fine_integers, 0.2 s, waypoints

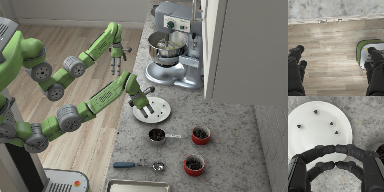R 644 127 62, 32 19 -93, 52 -85 1, 0, tips 19 -7 132, 18 5 133, -18 9 132, -18 -11 131. L 416 551 32, 3 1 -100, -9 -100 -2, 126, tips 18 74 147, 18 -74 147, -18 -74 147, -18 74 147. Camera 793 -962 1136, -11 74 -66, 99 12 -3
64410,12693,6246,-28812,-8162,-5620,0,1854,-679,13194,1842,493,13262,-1842,921,13175,-1842,-1064,13105,41640,55059,3193,-31236,1402,-427,12610,1842,7401,14657,1842,-7409,14653,-1842,-7409,14653,-1842,7409,14653

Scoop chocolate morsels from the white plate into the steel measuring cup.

69370,5236,7246,-27908,-6731,-8941,0,1855,-338,12970,1842,55,13095,-1842,601,12962,-1842,-757,12954,41699,54992,3148,-31255,1547,-369,12610,1842,7402,14656,1842,-7410,14652,-1842,-7410,14652,-1842,7410,14652
